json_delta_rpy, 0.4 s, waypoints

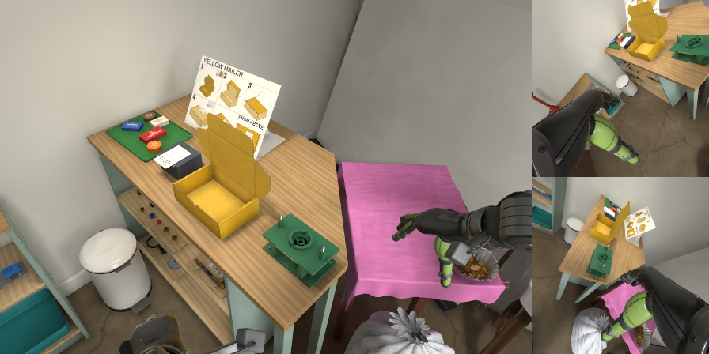R 422 -252 322, 0 0 -100, 100 0 0, 96, tips 15 -12 123, 21 106 124, 4 106 125, -13 107 122, -28 104 102. L 445 213 324, 0 0 -100, -100 0 0, 96, tips 15 12 123, 21 -106 124, 4 -106 125, -13 -107 122, -28 -104 102. Base. Camera 200 192 883, 66 -34 -67, -46 -89 0

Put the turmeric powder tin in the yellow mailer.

{"right": {"position": {"x": 0.8, "y": 1.4, "z": 0.2}, "rotation": {"roll": -0.1, "pitch": 0.0, "yaw": 0.0}}, "left": {"position": {"x": 1.2, "y": 1.7, "z": -0.6}, "rotation": {"roll": -0.1, "pitch": 0.0, "yaw": 0.0}}, "base": {"forward": 15.3, "left": 28.5, "turn_left": -2.1}}
